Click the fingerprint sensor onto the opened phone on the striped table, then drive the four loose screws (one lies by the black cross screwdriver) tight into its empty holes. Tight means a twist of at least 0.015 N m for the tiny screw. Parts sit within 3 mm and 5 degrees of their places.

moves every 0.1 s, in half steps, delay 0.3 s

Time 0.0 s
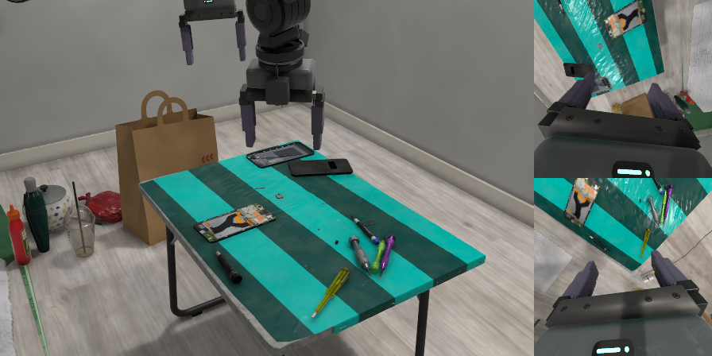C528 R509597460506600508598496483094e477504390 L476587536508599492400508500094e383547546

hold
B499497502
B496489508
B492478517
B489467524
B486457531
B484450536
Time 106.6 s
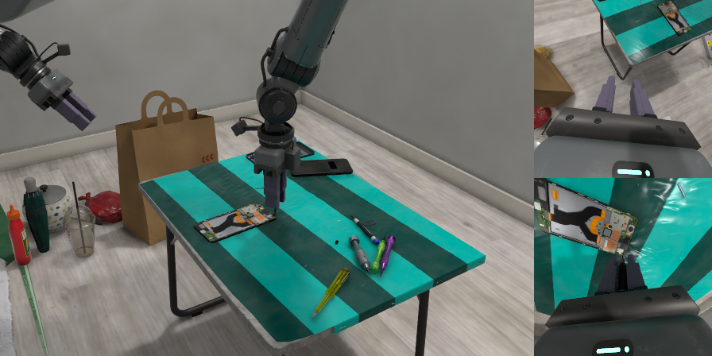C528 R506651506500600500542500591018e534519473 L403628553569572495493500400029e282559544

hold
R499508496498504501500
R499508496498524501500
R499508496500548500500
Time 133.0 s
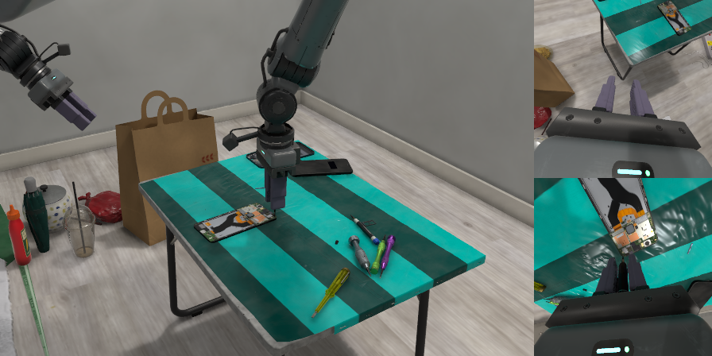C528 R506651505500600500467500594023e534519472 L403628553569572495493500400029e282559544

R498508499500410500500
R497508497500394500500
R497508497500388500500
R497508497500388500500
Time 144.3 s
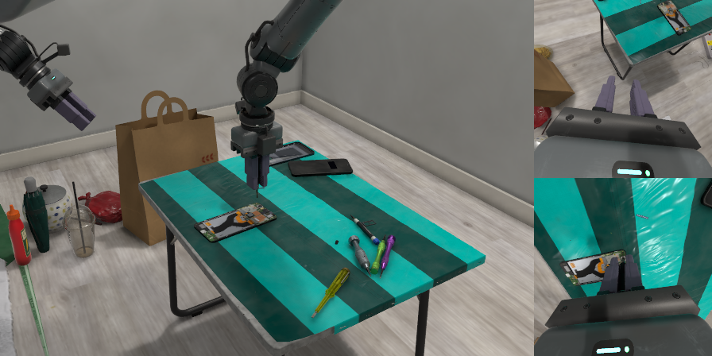C528 R496648519500600500579500561013e532528475 L402628553569572495493500400029e282559544

R501502502500498500500
hold
hold
hold
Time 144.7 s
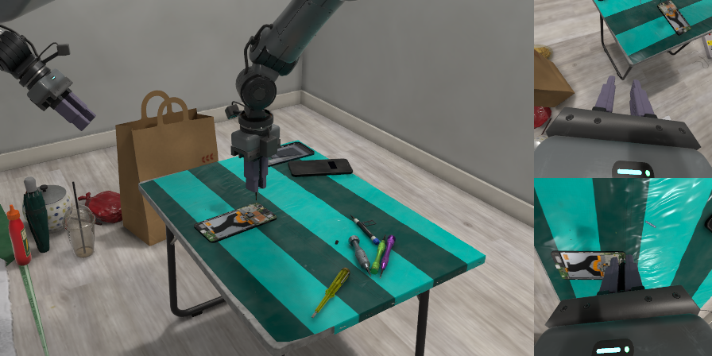C528 R496650519500600500569500573013e532530475 L402628553569572495493500400029e282559544

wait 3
R501502498500496500500
R501504498500492500500
R499504498
R500504500
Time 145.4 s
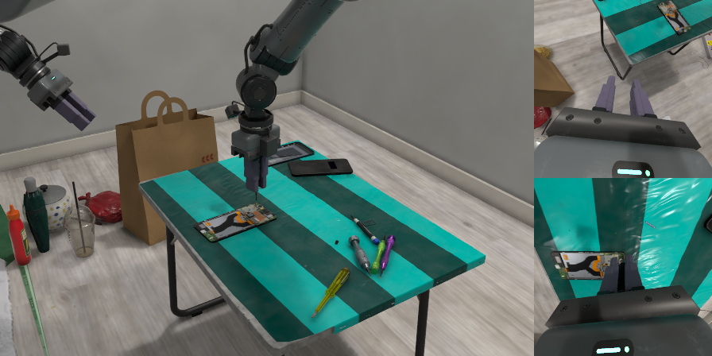C528 R496650519500600500568500573013e532530475 L402628553569572495493500400029e282559544

R500504500
R500506500
hold
hold
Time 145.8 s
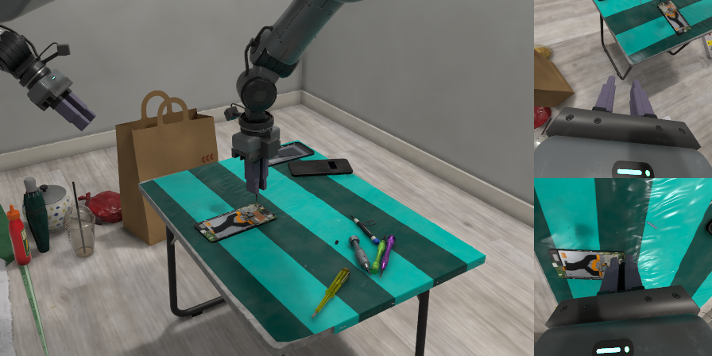C528 R496651519500600500566500575013e532531475 L402628553569572495493500400029e282559544

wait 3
R500500500
R498498501
hold
R499498502
R501498502
hold
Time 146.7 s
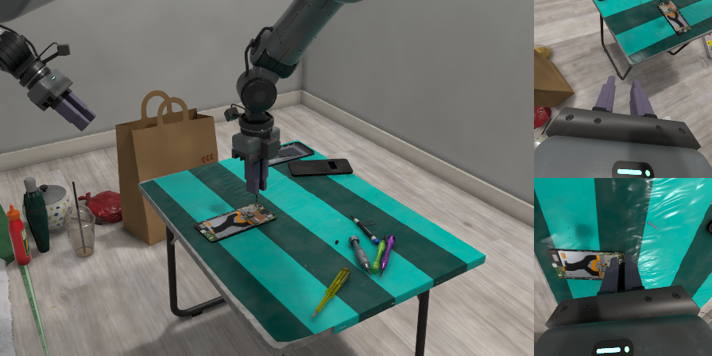C528 R496651519500600500566500575013e532531475 L402628553569572495493500400029e282559544

R502502499
R502506499
R499506498
hold
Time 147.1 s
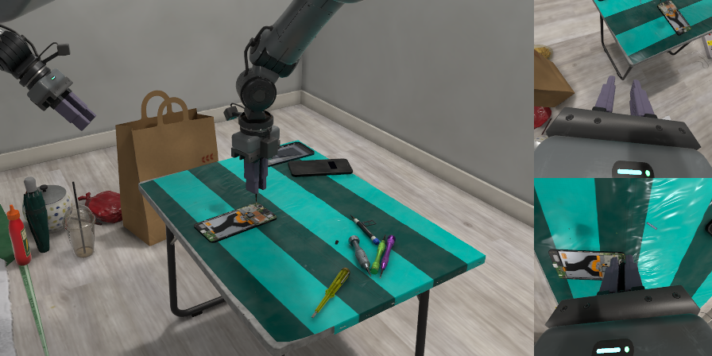C528 R496651519500600500566500575013e532531475 L402628553569572495493500400029e282559544

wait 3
R499502498
R498498499
hold
R498498501
R500498500
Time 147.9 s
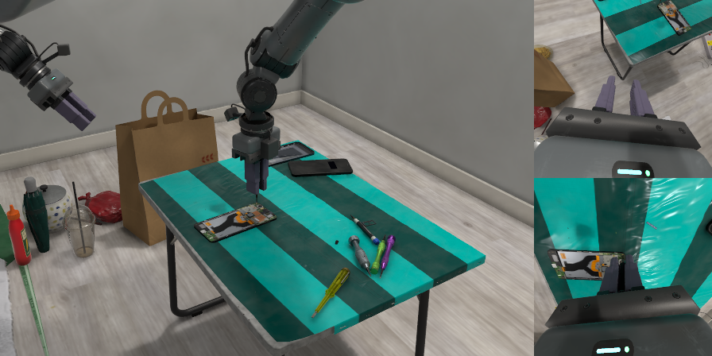C528 R496651519500600500566500575013e532531475 L402628553569572495493500400029e282559544

R502500501
R502504501
R500506500
hold
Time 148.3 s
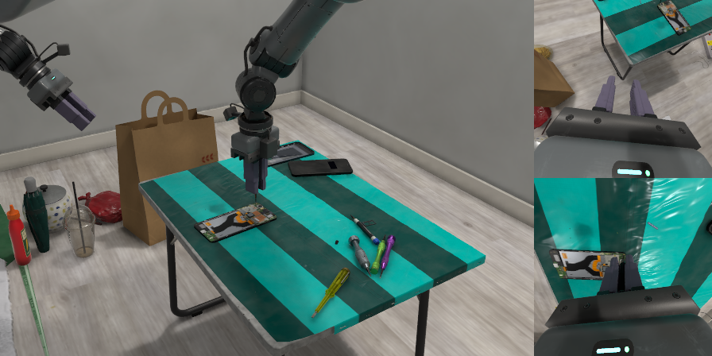C528 R496651519500600500566500575013e532531475 L402628553569572495493500400029e282559544

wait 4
R500506500
R500510500500502500500
R500510500502514499500
R500510500501526498500
R500510500499538498500
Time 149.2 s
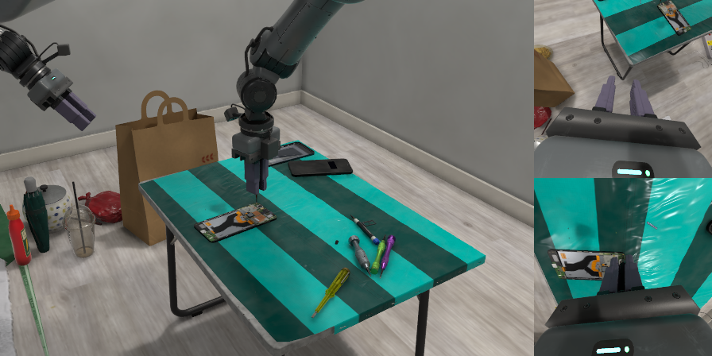C528 R496651519500600500566501575013e532531475 L402628553569572495493500400029e282559544

R500510500500550500500
R500510500500568500500
R500510500500586500500
R500510500501600498500
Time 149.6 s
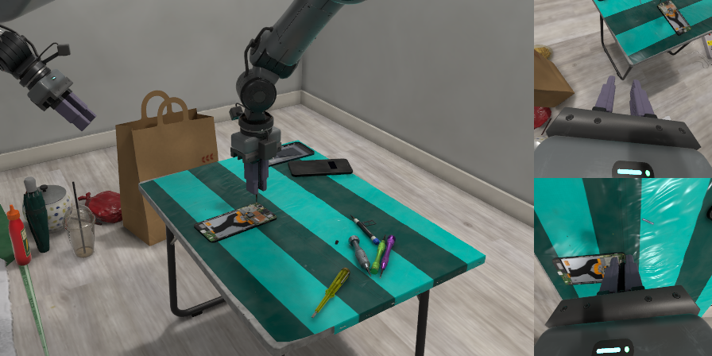C528 R496651519500600500579500562013e532532475 L402628553569572495493500400029e282559544

R500510500501610498500
R500510500500614500500
R502510499500614500500
R502510499499614498500
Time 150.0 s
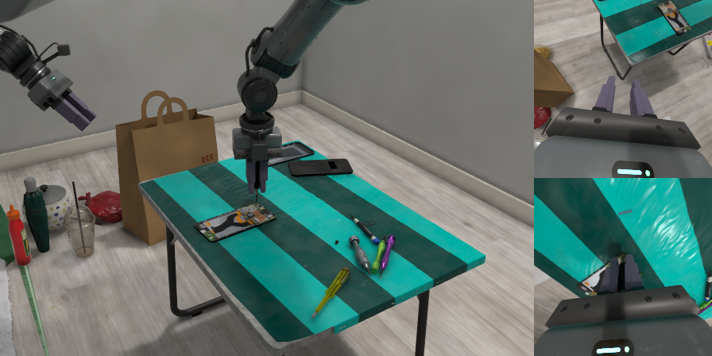C528 R496651519500600500600500504013e532532475 L403628553569572495493500400029e282559544

R501510498499612498500
R501510498501600498500
R501510498499582498500
R501510498500548500500
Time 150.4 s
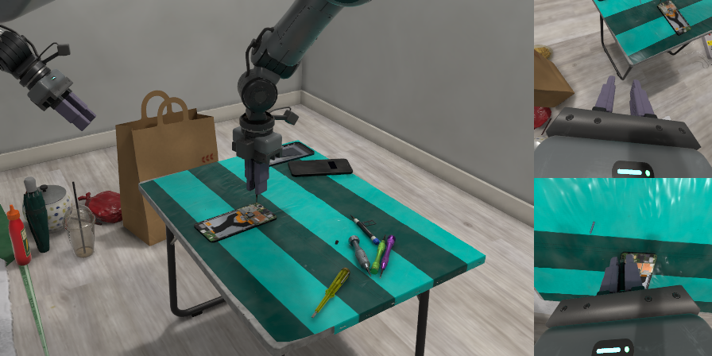C528 R496651519499600500568500427013e531532474 L402628553569572495493500400029e282559544

hold
hold
R499510498499502498500
hold
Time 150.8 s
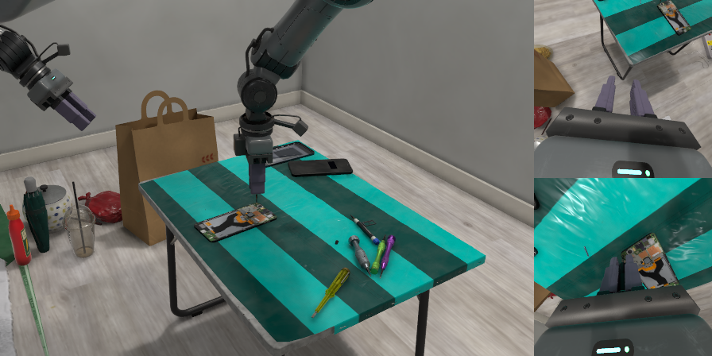C528 R496651519499600500517500401013e531532473 L402628553569572495493500400029e282559544

hold
R501510498500522500500
R501510498500550500500
R499510498499576498500
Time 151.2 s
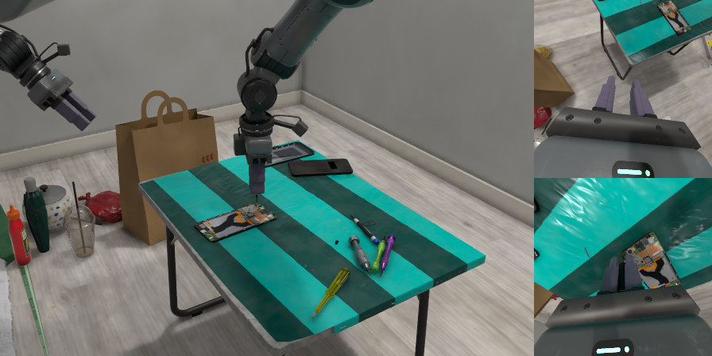C528 R496651519500600500515500401013e531533473 L402628553569572495493500400029e282559544

R499510498499598498500
R499510498499606498500
R499510498500608500500
R499510498500610500500
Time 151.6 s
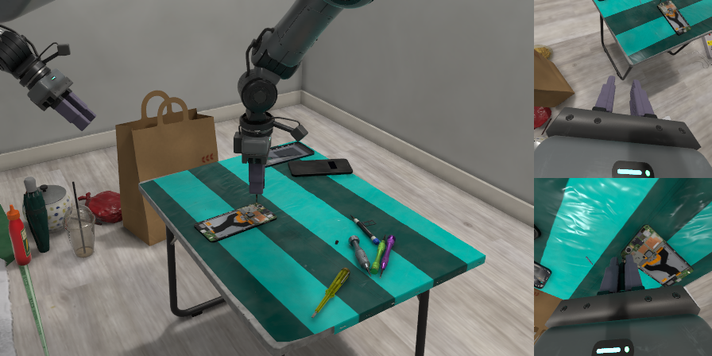C528 R496651519500600500481500402013e531533473 L402628553569572495493500400029e282559544

R499510496500608500500
R499510496500608500500
R499510496500608500500
R499510498498610501500
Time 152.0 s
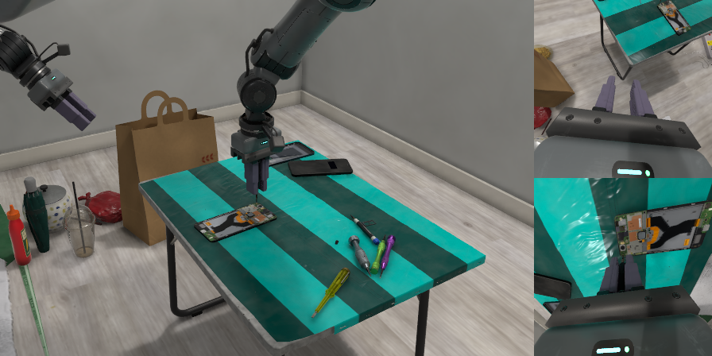C528 R496651519500600500415500447013e531534472 L402628553569572495493500400029e282559544

R499510498498610501500
R499510496499608498500
R497510497499604498500
R499510498500586500500
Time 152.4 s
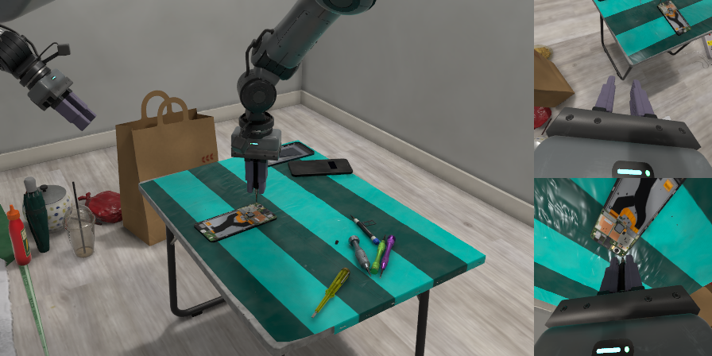C528 R496651519499600500403499526013e530535471 L402628553569572495493500400029e282559544

R499510498500562500510
R499510496500534500505
hold
hold
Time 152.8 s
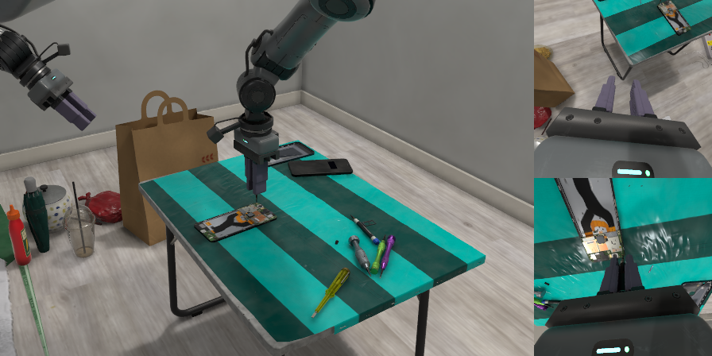C528 R496651519500600500447500585013e530537469 L403628553569572495493500400029e282559544

R497510497
hold
R497510497500496500500
R497510497500476500500
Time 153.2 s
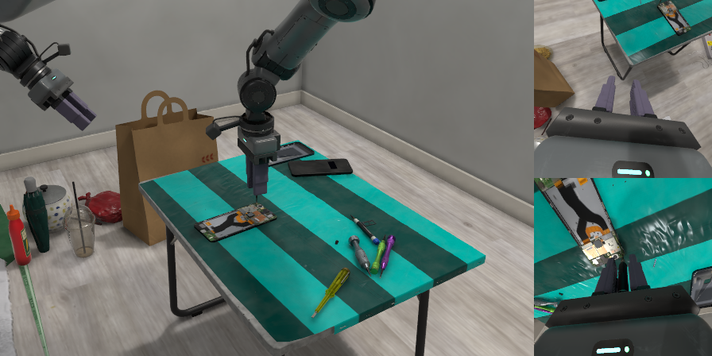C528 R496651519500600500460500592023e530537469 L403628553569572495493500400029e282559544

R499510496498452501500
R499510496498422501500
R497510497500398500500
R496510495500388500500
